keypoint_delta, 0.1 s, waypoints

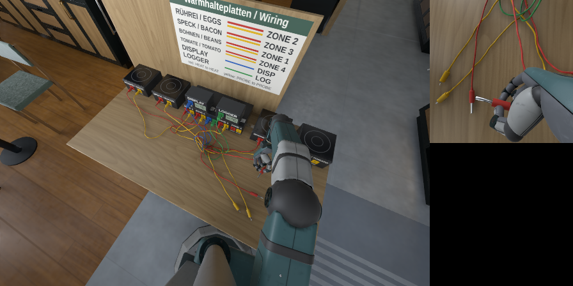R 216 701 220, 16 53 -83, -41 80 43, 2, tips 18 34 106, 19 57 108, 7 45 63. Base. Head 108 62. Camera 1579, 0 88 47, 100 0 0

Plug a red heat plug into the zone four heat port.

R511499503477505499484499498t501508496i501491495m500500500 B500500501 E499500
